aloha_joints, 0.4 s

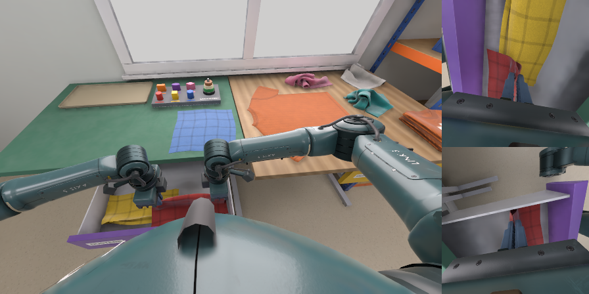R joints 69 21 -97 107 -113 82 -1, 352 -22 731, 1 1 -100, -100 -1 -1, 3. L joints 54 48 -79 119 -119 87 160, 350 170 730, 0 1 -100, 100 0 0, 7. Torso joints 318. Base. Head -6 49. Camera 107 -8 1244, 66 -7 -75, -10 -100 0
[0.934, 0.830, -1.387, 2.080, -2.085, 1.524, 2.791, 0.07, 1.211, 0.360, -1.694, 1.869, -1.978, 1.431, -0.021, 0.02, 0.318, 0.000, 0.000, 0.000, -0.100, 0.849]

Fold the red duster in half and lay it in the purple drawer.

[0.933, 0.820, -1.387, 2.050, -2.087, 1.514, 2.774, 0.06, 1.207, 0.354, -1.695, 1.837, -1.978, 1.419, -0.043, 0.05, 0.318, 0.000, 0.000, 0.000, -0.099, 0.849]
